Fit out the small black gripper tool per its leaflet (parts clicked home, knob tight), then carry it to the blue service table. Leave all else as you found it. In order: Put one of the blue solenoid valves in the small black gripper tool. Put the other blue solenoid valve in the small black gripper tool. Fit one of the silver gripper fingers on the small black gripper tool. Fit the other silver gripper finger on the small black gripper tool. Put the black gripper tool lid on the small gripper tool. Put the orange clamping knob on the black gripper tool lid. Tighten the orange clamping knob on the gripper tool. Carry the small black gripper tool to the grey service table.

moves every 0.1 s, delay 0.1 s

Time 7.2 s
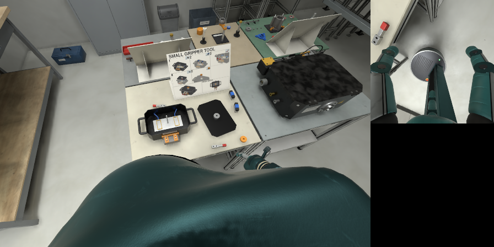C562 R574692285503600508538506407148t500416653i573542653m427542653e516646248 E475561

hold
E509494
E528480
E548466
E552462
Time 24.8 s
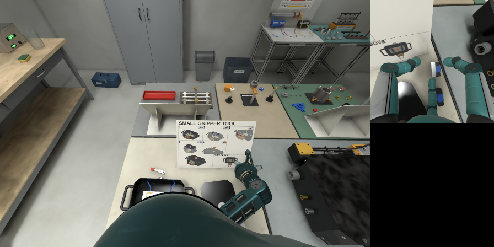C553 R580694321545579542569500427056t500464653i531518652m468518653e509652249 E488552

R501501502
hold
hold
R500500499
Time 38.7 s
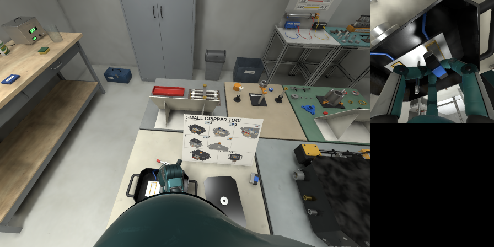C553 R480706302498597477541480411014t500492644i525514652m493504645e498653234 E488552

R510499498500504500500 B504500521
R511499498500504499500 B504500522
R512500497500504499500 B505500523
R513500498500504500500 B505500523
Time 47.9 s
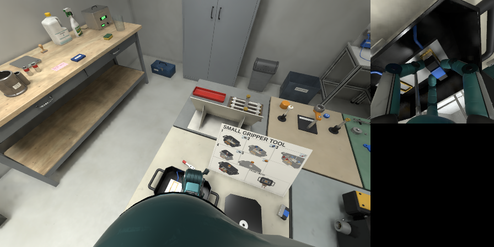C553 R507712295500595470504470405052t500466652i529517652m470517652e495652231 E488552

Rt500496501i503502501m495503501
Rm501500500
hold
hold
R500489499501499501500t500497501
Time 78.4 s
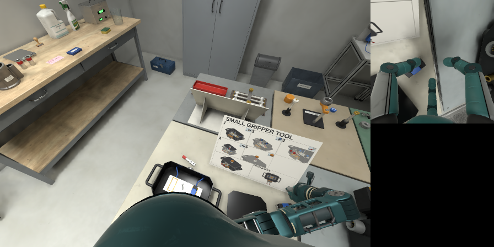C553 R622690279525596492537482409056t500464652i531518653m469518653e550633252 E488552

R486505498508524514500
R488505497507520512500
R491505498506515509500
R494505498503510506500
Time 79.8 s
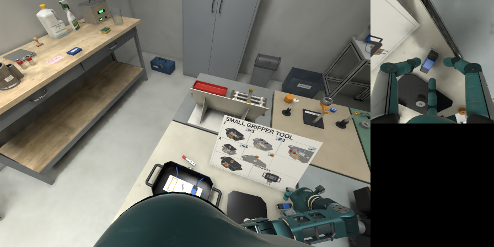C553 R615697277500600500501500400056t500464652i531518653m469518653e550634249 E488552

R500514500t500502500i497498500m503498500
R500509500500500500500t500504500i496498500m504497500
R500505500t500502500i499500500m501499500
Rt500509498i489494496m511493496
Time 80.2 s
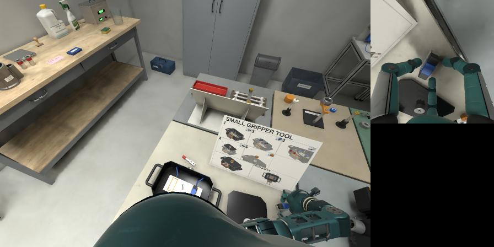C553 R615702277500600500501500400049t500467652i528516653m472516653e550633249 E488552

Rt500502500i499499500m501499500
Rt500507498i490495497m510494497
Rt500514495i483490492m517490492
Rt500525489i470483482m530482482
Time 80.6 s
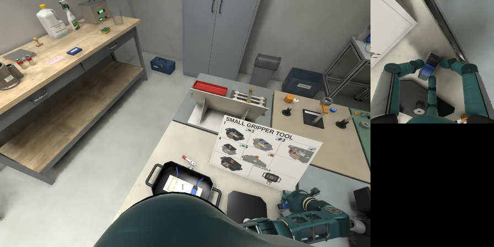C553 R615702277500600500501500400029t500475650i519511649m481511649e550633249 E488552

Rt500529485i468481477m532481476
Ri473484480m527484480
R500497500t500532483i476486482
R499494500i480489485m520488484
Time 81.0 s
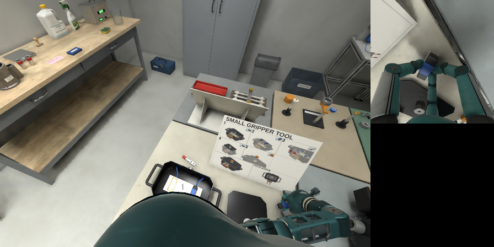C553 R615701277500600500501500400014t500472652i507504644m493504645e550633249 E488552

R500489500
R500485500
R500486500
R499492500
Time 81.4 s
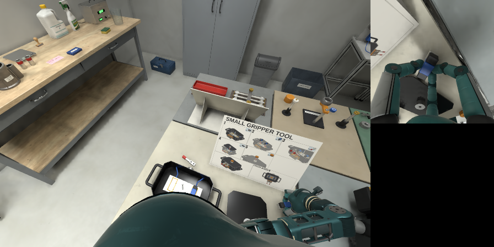C553 R615696277500600500501500400013t500471652i507504645m493504645e550634249 E488552

hold
hold
hold
hold
R495496502500498497500
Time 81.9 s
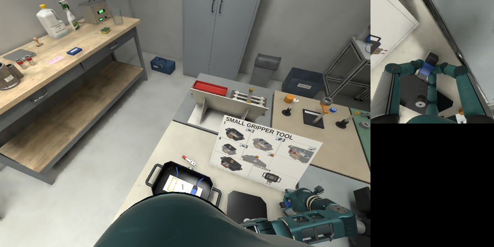C553 R614696277500600500501500400013t500471652i507504645m493504645e549634249 E488552

R488492506500495494500
R475491515502491490500i481488484m520487483
R465491525504488488500i481488484m520487483
R458490532505488488500i481487484m520487483
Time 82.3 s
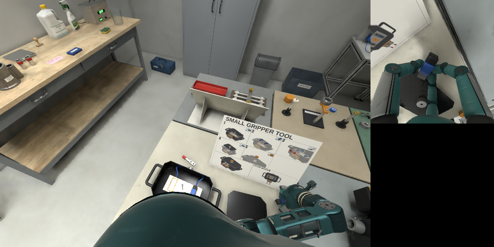C553 R606692284513599503513502401013t500471652i507504645m493504645e536643250 E488552

R456487534506489490500i481487484m519487483
R456486533507489492500i481487484m519487483
R456485532507489494500i481487484m519487483
R454485530507490496500i481487484m519487483
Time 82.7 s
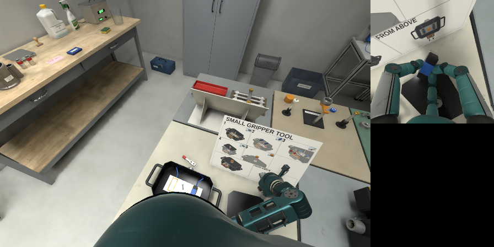C553 R588687298524596515529508405013t500471652i507504645m493504645e519649249 E488552

R452484528507490497500i481487483m519486483
R451484525507490498500i481487483m519486483
R451484523506490499500i481487483m519486483
R450484521506489501500i481487483m519486482
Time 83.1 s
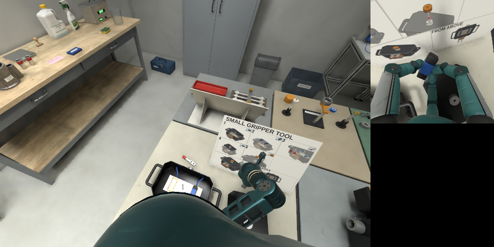C553 R568680310525593527543515411013t500471652i507504645m493504645e507652247 E488552

R449484519506489501500i482487483m519486482
R448485515505489502500i482486483m519486482
R447486513504489502500i482486484m519486483
R446487510503488503500i482486484m519486483
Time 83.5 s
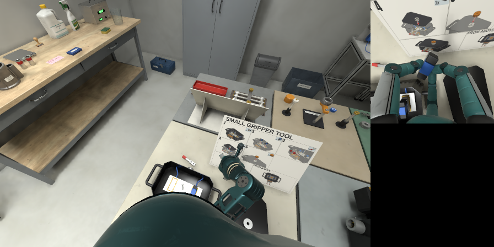C553 R545673317519591537556521420013t500471652i507504645m493504645e499653243 E488552

R445488507503488504500i482486484m519486483
R445489503502487505500i482486483m519486482
R444492500500487505500i482486483m518485482
R444495497498486505500i482486484m518485483
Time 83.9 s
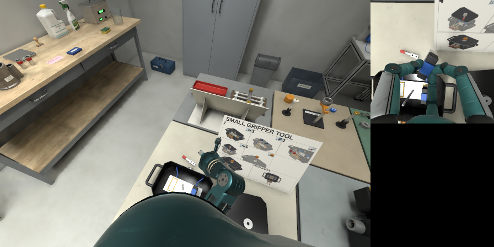C553 R522669319507591541568526432013t500471652i507504645m493504645e494653237 E488552

R445498493496485505500i482486484m518485483
R446502488493485504500i482486484m518485483
R449507485490485503500i482486483m518485482
R456514483487485501500i482486484m518485483
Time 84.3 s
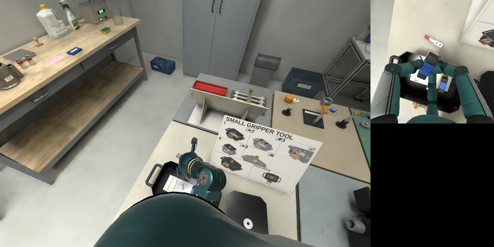C553 R499670315494594533580524445013t500471652i507504645m493504645e494653234 E488552

R466520482486487499500i482486484m518485483
R476525483485489497500i482486484m518485483
R485529484484491495500i483485484m518485483
R493528488486493494500i483485484m518485483
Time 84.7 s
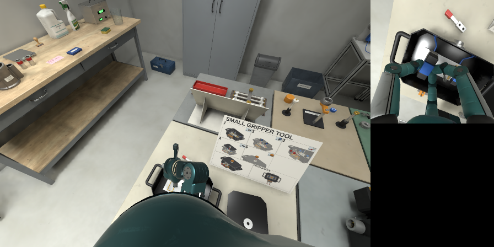C553 R487680307495599510589509455013t500471652i507504645m493504645e496653234 E488552

R498525492490495495500i483485483m518485483
R500518495495497497500i483485483m518485483
R501512497498499499500i483485483m518485483
R501506499i483485484m517485483
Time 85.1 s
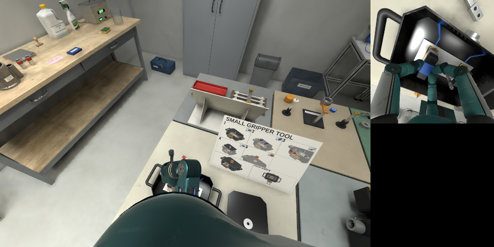C553 R487688304500600500591500459013t500471652i507504645m493504645e496653235 E488552

Ri483485484m517485483
R500500500500500500500i483485484m517485483
Ri483485484m517485483
Ri483485484m517485483
Ri483485484m517485483
Ri483485484m517484483
Ri484485484m517484483
Ri484485484m517484483
Ri484485484m517484483
Ri484485484m517484483
R500503500501500502500i484485485m517484484
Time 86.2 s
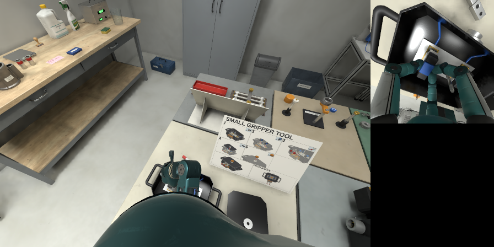C553 R487689304500600500591500459013t500471652i507504645m493504645e496653235 E488552

R500507500503501504500i484485485m517484484
R500510500i484485485m517484484
R500510499501500501500i484485485m516484484
R500509500i484485485m516484484
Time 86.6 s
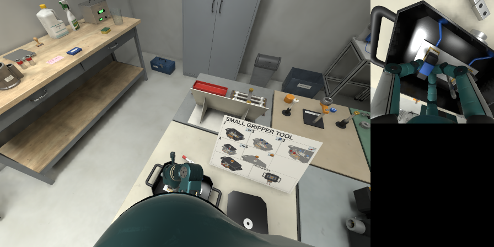C553 R487693304496600503591505459013t500471652i507504645m493504645e495653232 E488552

R500507500i484485485m516484484
R500504500i484485485m516484484
Ri485485485m516484484
Ri485485485m516484484
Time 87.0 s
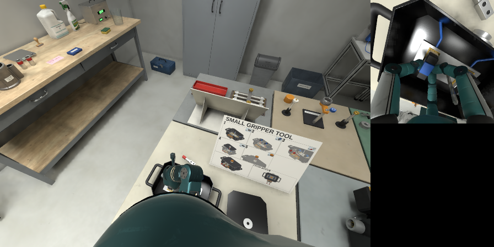C553 R487694304496600503591505459013t500471652i507504645m493504645e495652232 E488552

Ri485485485m516484484
R500503500i485485485m516484484
R500506500i485485485m516484484
R500509500i485485485m516484484
R500511500i485485486m515484485
R500513500i480489484m520488483
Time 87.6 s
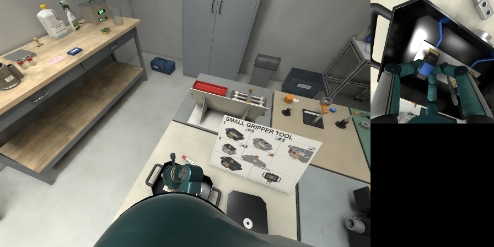C553 R487695305496600504591506459013t500471652i506504644m493504645e495653232 E488552

R499514500
R499515501
hold
hold
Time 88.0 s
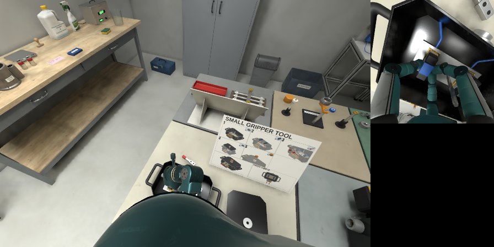C553 R487695305495600505591507459013t500471652i506504644m494504644e494653233 E488552

hold
R499509501
R499504501
R499501501
R499498501
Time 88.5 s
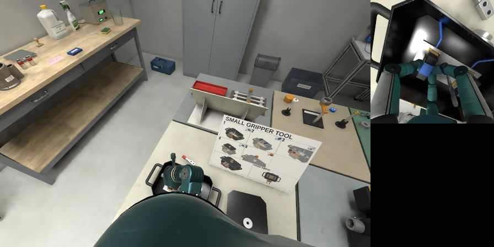C553 R487694304496600503591505459012t500471652i506504644m494504645e495652231 E488552

R499498501
R499497501
hold
hold
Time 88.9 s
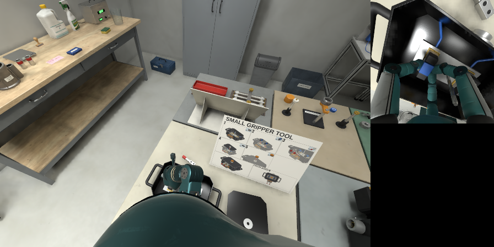C553 R487694304496600503591505459012t500471652i506504645m494504645e495653231 E488552

R499499501t500519493i489494492m511494492
Rt500499500i499500500m501500500
R498500501i501500500m499500500
R497500502t500499500i502501500m498501500
Rt500499500i502501500m498501500
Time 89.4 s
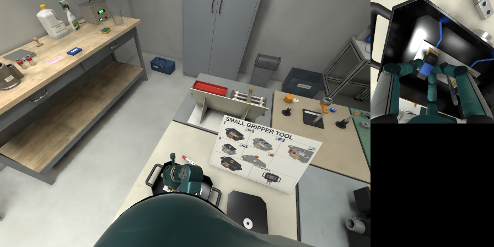C553 R487694304496600503591504459016t500469652i508504645m492505646e495652232 E488552

Rt500498500i502501500m498501500
R497500501t500491500i516509504m484509504
Rt500492500i524514506m476514506
Rt500495500i527516506m473516506
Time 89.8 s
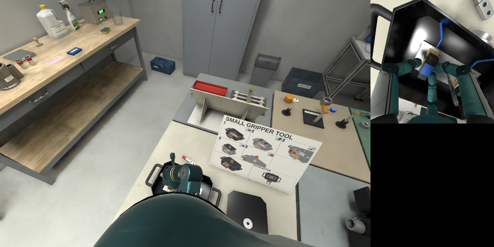C553 R486694304496600503591505459046t500461652i524514650m476514650e495653232 E488552

Rt500501500i514508503m486508503
R501498500i500500501m501499501
R502486497500498498500t500508500m505497500
R504474494501495495500t500504500m504498500
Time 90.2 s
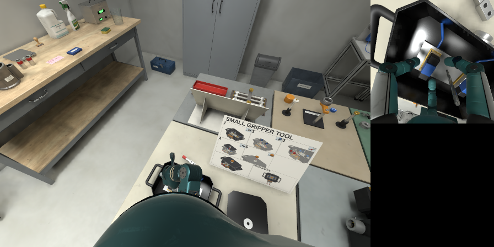C553 R487690304498600503592503461052t500465652i529517652m471517652e495653232 E488552

R509474490502489488500t500504500i497498500m504498500
R515482489504484482500t500504500i497498500m504498500
R517490493506480480500t500504499i496498499m505497499
R517495500507479480500t500515495i482490493m517490493
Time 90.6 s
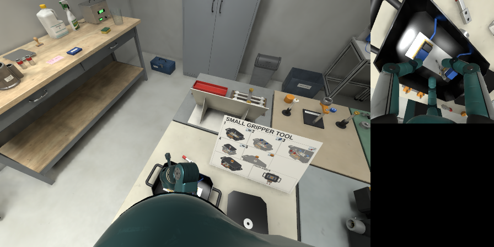C553 R493684300518598511597484480044t500470652i526515652m474515652e496652231 E488552

R516496508508478481500t500502500i498499500m502499500
R514495514508478482500t500511497i487492495m514492495
R511494518508477483500t500493503i508505504m492505504
R509493522508477483500t500495502
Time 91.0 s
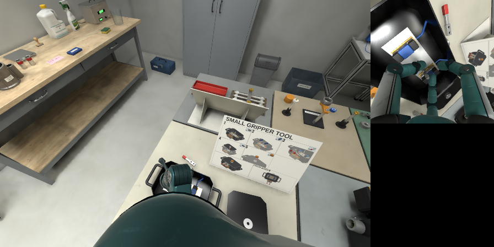C553 R499681306536588531591460507022t500478650i516509649m485509649e497652230 E488552

R507492525508476484500
R505490527508476485500
R503489530508476485500
R501488532507476484500
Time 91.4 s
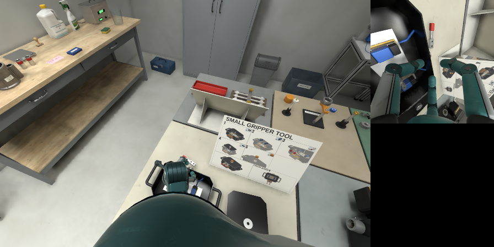C553 R502677318540574554573439530041t500471652i525514652m475514653e497653234 E488552

R499487533507475484500
R497486534506475484500
R496486534505475484500
R494486535504475484500
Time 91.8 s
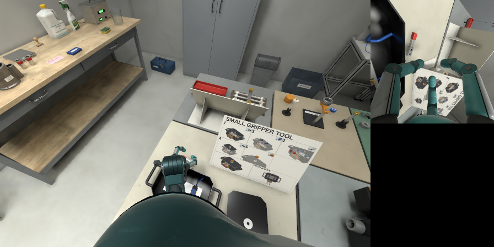C553 R501671333532560573542422546041t500471652i525514652m475514653e497653241 E488552

R494487534503476484500
R493488534502476483500
R493489533501476482500
R494491532499476482500
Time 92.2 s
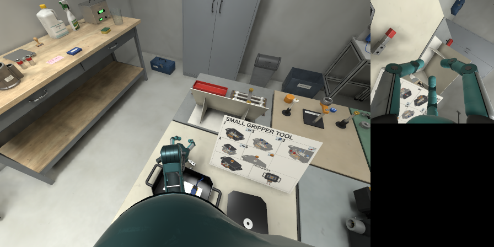C553 R498665347518552584504415552041t500471652i525514652m475514653e495652251 E488552

R495493531497476482500
R497496529495477482500
R498499525493478482500
R500503522491478482500
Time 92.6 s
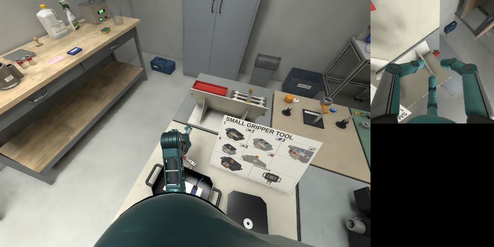C553 R496664360503555584464423552041t500471652i525514652m475514653e494650263 E488552

R502507518488479483500
R503510514486480483500
R505513509484481483500
R507517504483482484500
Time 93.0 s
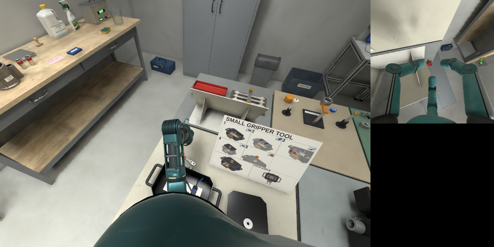C553 R497668366495571571432446550041t500471652i525514652m475514653e493646274 E488552

R508520499481483485500
R509522494479484486500
R510524488478485487500
R511525484477486488500
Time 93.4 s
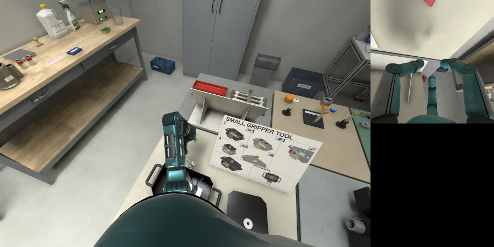C553 R501678363497589545413475542041t500471652i525514652m475514653e493643281 E488552

R511525479476487488500
R511525475476487489500
R511526471475488489500
R510525469475489490500
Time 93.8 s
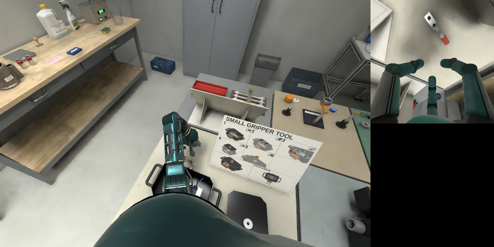C553 R506689351507599512404503529041t500471652i525514652m475514653e492641285 E488552

R508521471479491491500
R507517477484493493500
R505513484490496496500
R503509490494498498500
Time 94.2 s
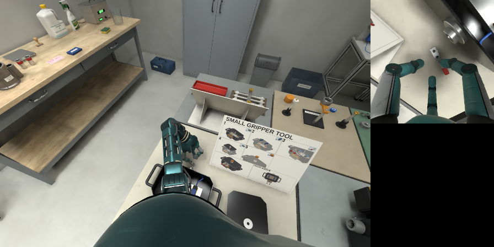C553 R509697341516598488403518516041t500471652i525514652m475514653e491640285 E488552

hold
hold
R500500500
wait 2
R501501498
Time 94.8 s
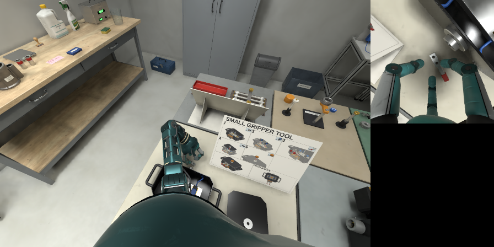C553 R510698339517598486403519515041t500471652i525514652m475514653e491640285 E488552

R501503497500501499500
R502507496
R502509496
R501511497
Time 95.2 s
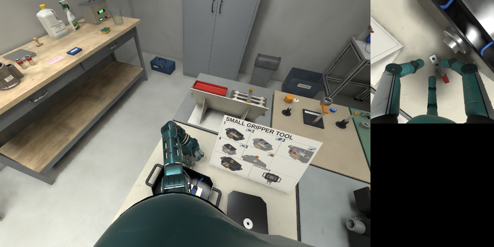C553 R510700338518597486403520515041t500471652i525514652m475514653e491641284 E488552

R500512499
R500509501
R500506501t500503500i498499500m503498500
R500504500t500504499i495497498m505497498
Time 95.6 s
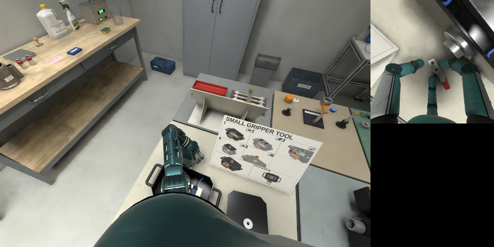C553 R510704338518597486403520516041t500471652i525514652m475514653e491641284 E488552

R500504500t500514495i482490492m518489492
Rt500502500i498499500m502499500
Rt500509497i489494496m511493495
Rt500512494i484490491m516491491
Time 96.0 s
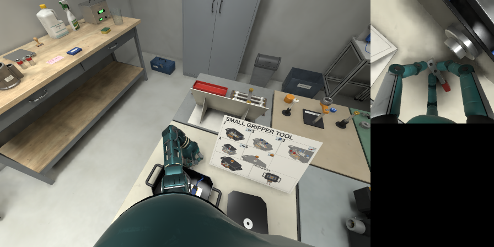C553 R510705338518597486403520515024t500479651i518510650m484509650e491641284 E488552

Rt500522489i473485482m526485482
Rt500523486i468482475m529483477
R500498499
R500494499i467481474
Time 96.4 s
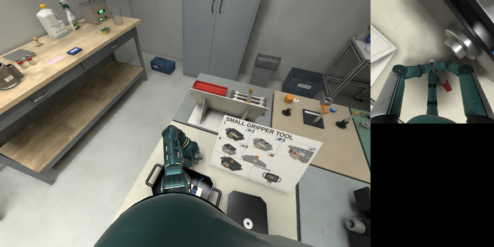C553 R510705338518597486403520515010t500491645i518510650m491505647e491641284 E488552

R500489500t500511493m523487480
R500484500
R500486500
R500493500
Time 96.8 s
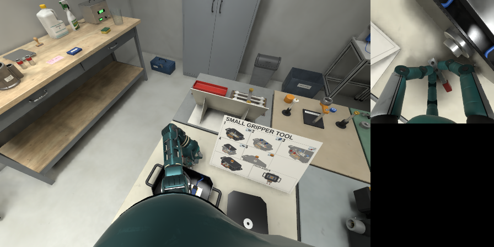C553 R510700338518597486403520516008t500494644i519511650m492505646e491641283 E488552

R500498500
hold
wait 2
R500498500
R500492500e500492501
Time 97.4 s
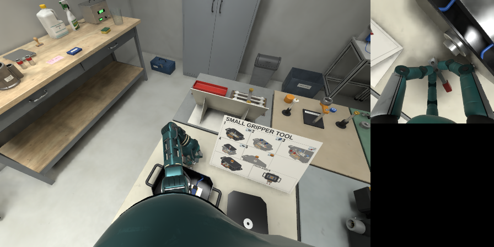C553 R510699338518597486403520515008t500493644i519511650m492504646e491641283 E488552

R500484500e500483501
R500477500e500477501
R500472500e500477501
R500472500e500478501
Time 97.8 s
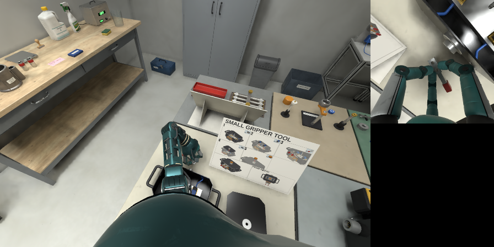C553 R510699338518597486403520516008t500493644i519511650m492504646e491640283 E488552

R500477500e500478501
R500478500e500478501
R500479500e500478501
R500481500e500478501
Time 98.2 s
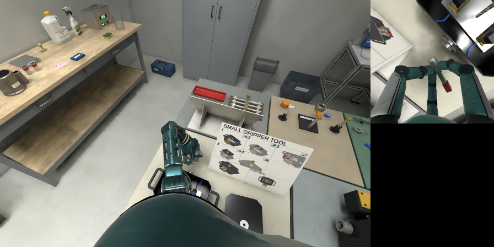C553 R510698338518597486403520516008t500493644i519511650m492504646e491640283 E488552

R500488500e500480501
R500495500
hold
hold
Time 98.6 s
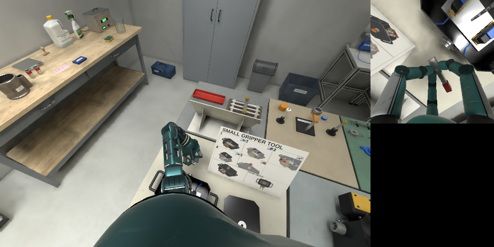C553 R511700338518597486403520515008t500493644i519511650m492504646e491641283 E488552

hold
hold
R499498500501497500500
R497497501503493499500
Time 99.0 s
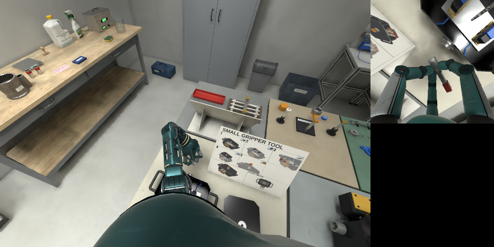C553 R510699338518597487403520514008t500493644i519511650m492504646e491642283 E488552

R495497501506488499500
R494496501508484498500
R493495502509483497500
R492495502509483497500
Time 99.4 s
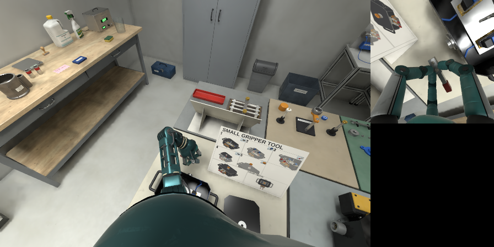C553 R508697339523597503403523494008t500493644i519511650m492504646e490646273 E488552

R492495502508483498500
R492494503508483498500
R491492504509483498500
R490491504509483498500
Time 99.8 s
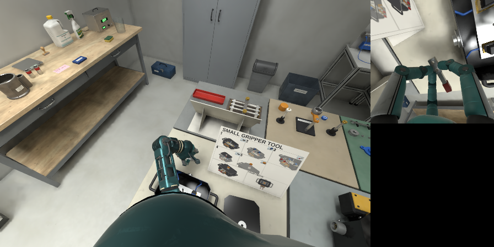C553 R504695341523595521408528473008t500493644i519511650m492504646e491650262 E488552

R488491504508483498500
R487490504508482499500
R485488504508482499500
R484487505508483499500
